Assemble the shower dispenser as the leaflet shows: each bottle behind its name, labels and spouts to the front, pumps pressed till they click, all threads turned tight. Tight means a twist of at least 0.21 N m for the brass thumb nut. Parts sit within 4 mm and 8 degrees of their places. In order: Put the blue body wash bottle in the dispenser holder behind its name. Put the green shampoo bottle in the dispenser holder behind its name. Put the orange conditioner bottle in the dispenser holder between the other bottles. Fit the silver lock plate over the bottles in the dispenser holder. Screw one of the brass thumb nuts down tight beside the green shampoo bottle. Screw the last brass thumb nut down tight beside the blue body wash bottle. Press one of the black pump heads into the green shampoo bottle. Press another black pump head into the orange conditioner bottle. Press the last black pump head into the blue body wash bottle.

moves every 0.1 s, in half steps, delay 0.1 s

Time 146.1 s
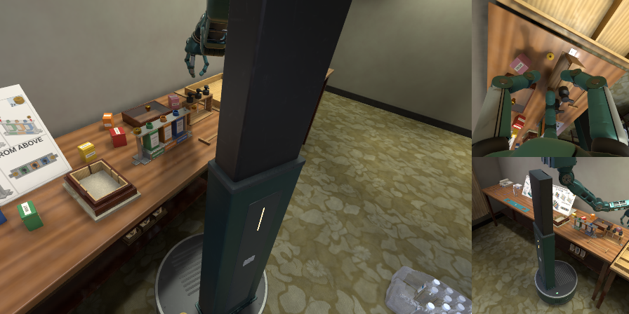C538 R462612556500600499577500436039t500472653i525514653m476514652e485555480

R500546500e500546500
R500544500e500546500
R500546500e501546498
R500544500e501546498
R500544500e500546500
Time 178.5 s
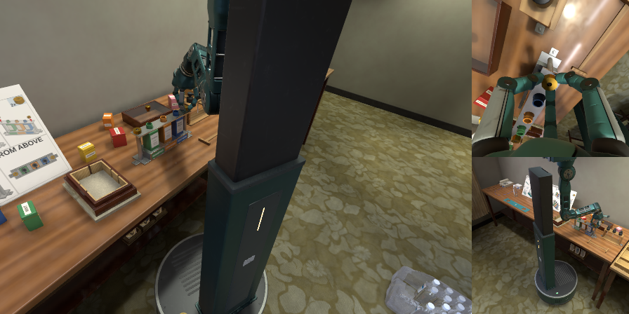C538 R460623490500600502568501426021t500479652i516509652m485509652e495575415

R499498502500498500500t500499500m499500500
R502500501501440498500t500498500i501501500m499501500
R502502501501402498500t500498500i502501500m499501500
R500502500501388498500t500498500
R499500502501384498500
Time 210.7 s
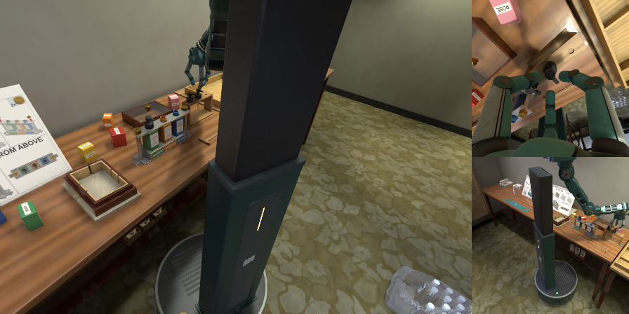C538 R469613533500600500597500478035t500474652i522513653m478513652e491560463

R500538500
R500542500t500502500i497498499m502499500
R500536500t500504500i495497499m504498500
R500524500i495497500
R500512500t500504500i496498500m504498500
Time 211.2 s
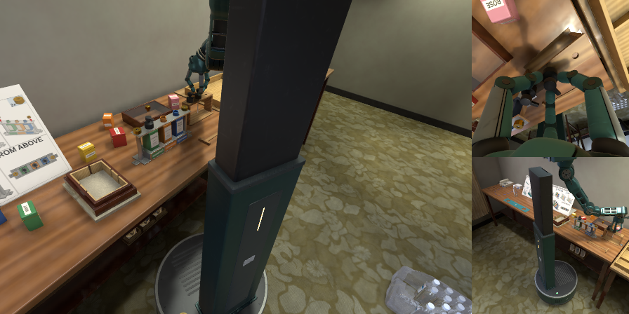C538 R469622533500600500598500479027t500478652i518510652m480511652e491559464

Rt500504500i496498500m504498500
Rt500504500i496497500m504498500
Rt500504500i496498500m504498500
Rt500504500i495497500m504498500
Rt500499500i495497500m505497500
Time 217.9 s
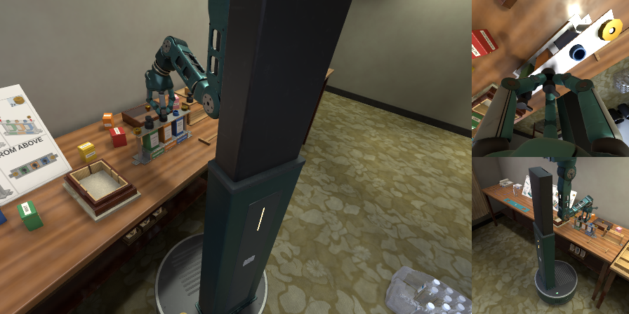C538 R443617466508600498597492478015t500483652i512507653m485508654e496575413

hold
R500500500
R500502500
R501506498
R503508499
R502510501
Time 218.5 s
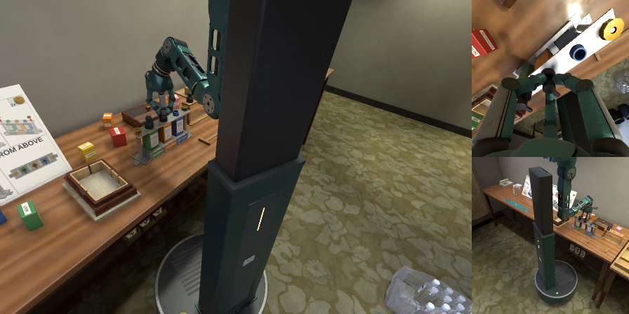C538 R443618465507600498597492478015t500483652i512507653m485508654e496575413

R500514500
R501518498
R503522499
R503528499499498497500
R503530499
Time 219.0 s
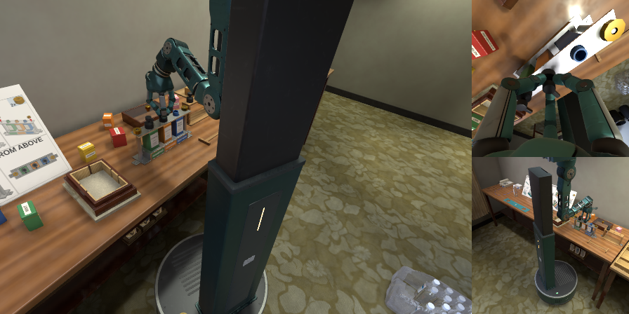C538 R443618466506600498597493478015t500483652i512507653m485509653e496574413

R497502503500500500500
hold
hold
hold
hold
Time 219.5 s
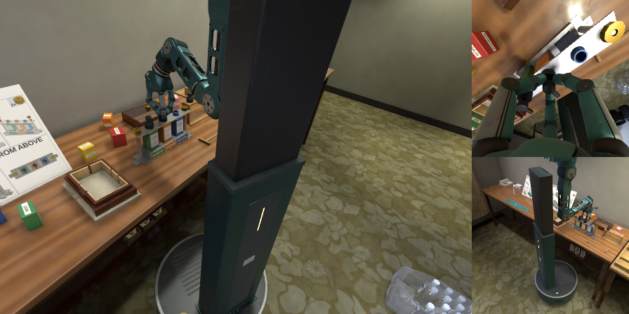C538 R443618466507600498597493478015t500483652i512507653m485509653e496575413

hold
R500498500
R500494500
hold
R497494501
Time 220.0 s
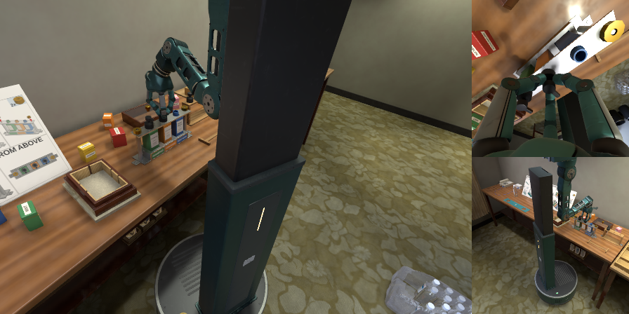C538 R443618466507600498597493478015t500483652i512507653m485509653e497575413

hold
hold
R500496500t500506497i489494494m513493493
R503498499t500500499i497498497m505497496
Rt500494500i507504499m496502498
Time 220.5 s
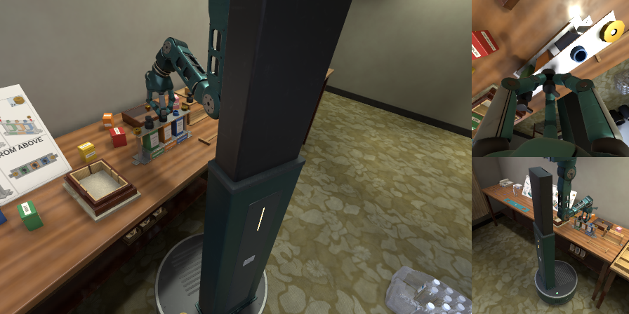C538 R443618466507600498597493478015t500483652i512507653m485509654e496575413

Rt500492501i510506500m493504499
Rt500492501i511506500m492505500
Rt500496500i506504500m495503500
Rt500499500m498501500
R501490498
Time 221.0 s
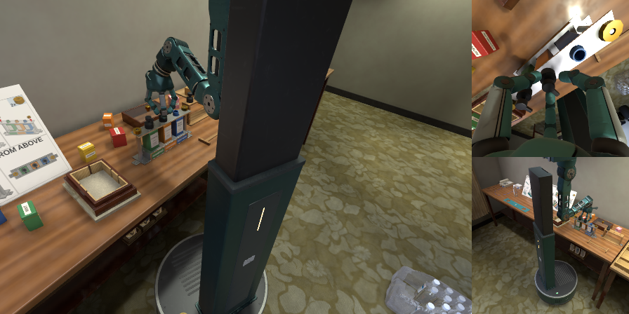C538 R443617466506600499597493478035t500474652i522513652m478513652e497574413

R501474498
R501458503
R503452509499498502500
R512460535498496506500
R520474563500498508500
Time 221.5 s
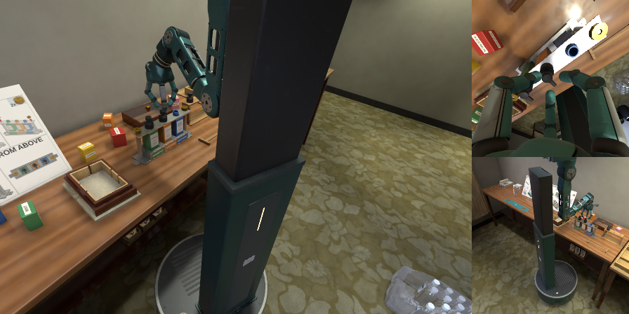C538 R444609467505600499598495479035t500474653i522513652m478513652e495575414

R530488591502500507500
R535498609503500505500
R538504621
R540508621502500501500
R540510619502496501500
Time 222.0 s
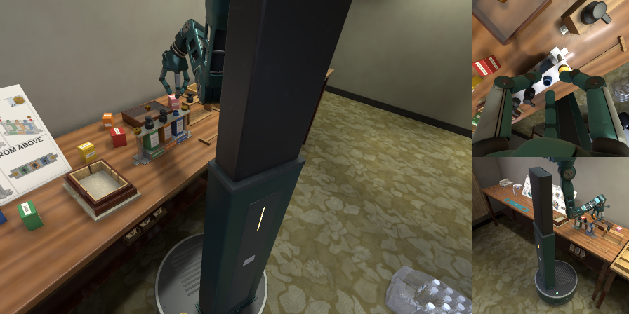C538 R453607496500600499598500479035t500474653i522513652m478513652e489572434

R539510615503492499500
R534510599503488499500
R527512580502484501500
R516516549500486500500
R507518523500490500500
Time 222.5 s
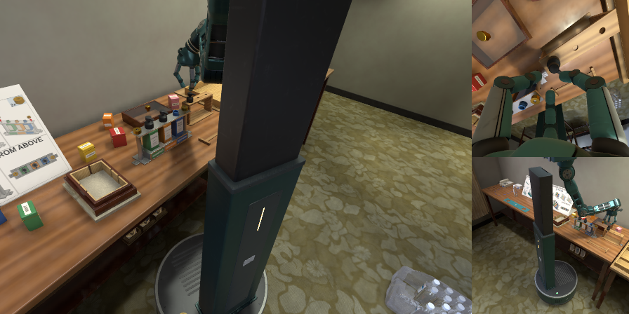C538 R461610519500600500599500489035t500474653i522513652m478513652e489566452

R503516505
hold
hold
hold
hold
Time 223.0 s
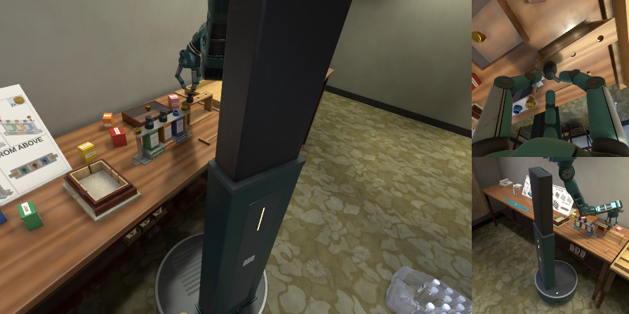C538 R461613520500600500600500492035t500474653i522513652m478513652e489565455

hold
hold
R500510500500498500500
R499524502
R499536502
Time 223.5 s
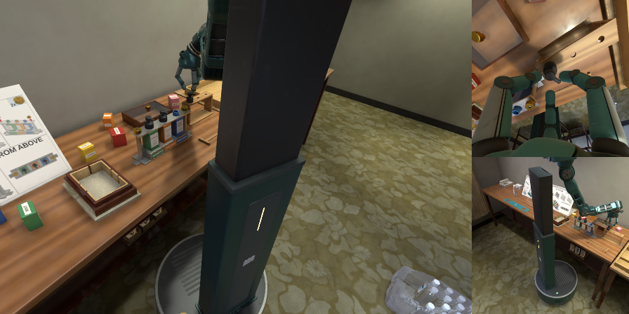C538 R461615520500600500600500493035t500474653i522513652m478513652e489565455

R499540502t500503500i498499500m502499500
R500534500t500505500i496498500m504498500
R500524500t500505500
R501512498t500505500i496498500m504498500
Rt500505500i496498500m504498500
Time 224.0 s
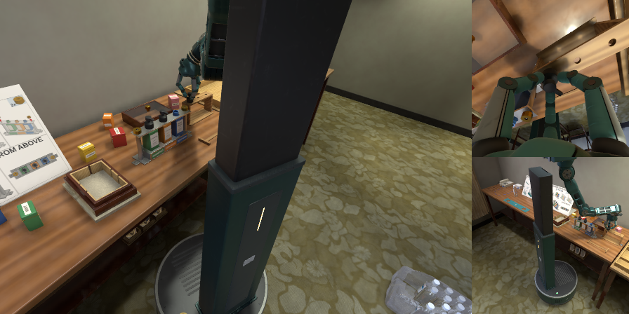C538 R461622521500600499600500493025t500480653i519511652m481511652e489565454

R500500500t500505500i496498500m504498500
Rt500505500i496498500m504498500
Rt500505500i496498500m504498500
Rt500506500i496497500m504497500
Rt500501500i495497500m505497500
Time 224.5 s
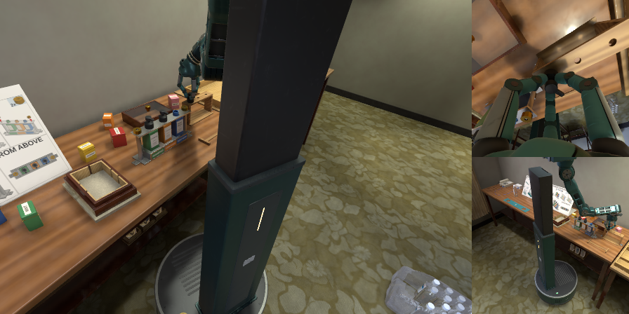C538 R461622521500600500600500493017t500486654i515509653m485509653e489565454

Rt500504498i496498498m504498498
Rt500507496i492495495m508495495
R500504500500500500500t500510495i488493493m512493493
Rt500510495
Ri488493493
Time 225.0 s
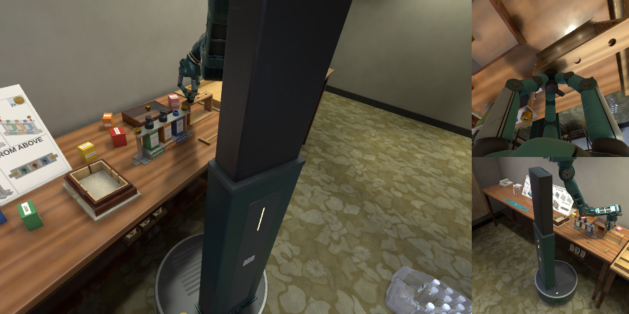C538 R461622521500600500600500493016t500487653i515509653m485509653e489565454

R498500499
R498486499
R500466500
R500440500
R500418500
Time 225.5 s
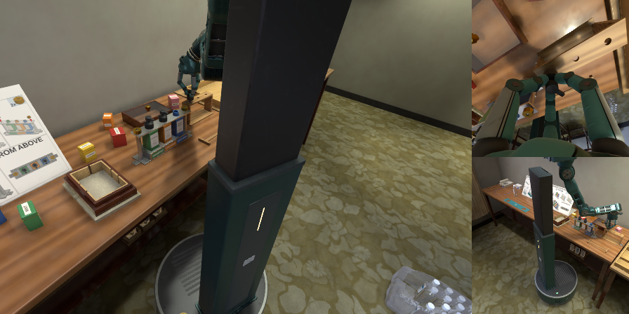C538 R461615521500600500600500493015t500487652i515509653m485509653e489565454

R500410500
R499414496500502500500
R495430477500510500500
R487446454500518500500
R481456421498520499500
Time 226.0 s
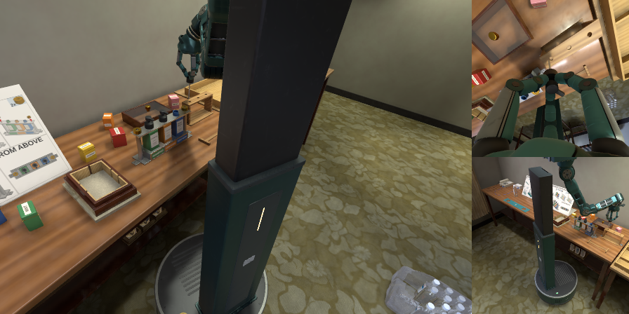C538 R460596516500600501599500486015t500487652i515509653m485509653e488565454

R476458396500520500500
R475466379500520500500
R477480373499520502500
R481498387500520506500
R486512410501520509500
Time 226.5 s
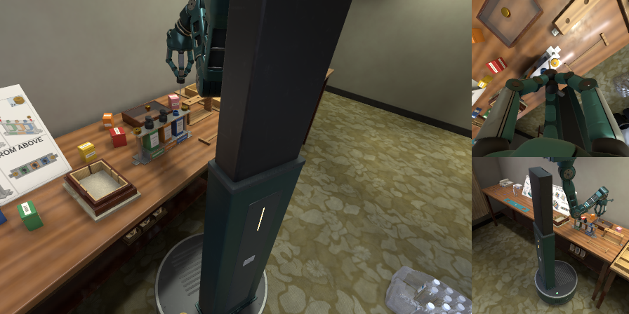C538 R455589489499600501595501470015t500487652i515509653m485509653e488571437

R493520443501518509500
R498522474500512506500
R500516494
hold
hold
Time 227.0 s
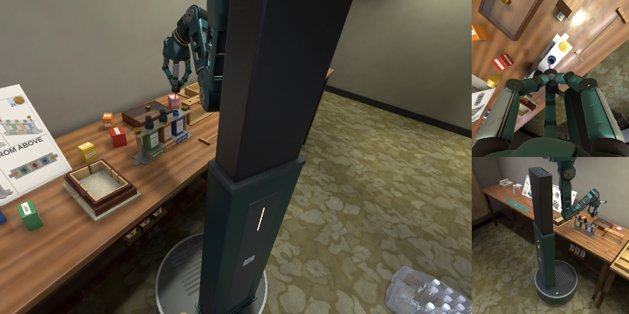C538 R453593479494600503591507460015t500487652i515509653m485509653e493574420

hold
R500500500
hold
hold
R495502503498500493500
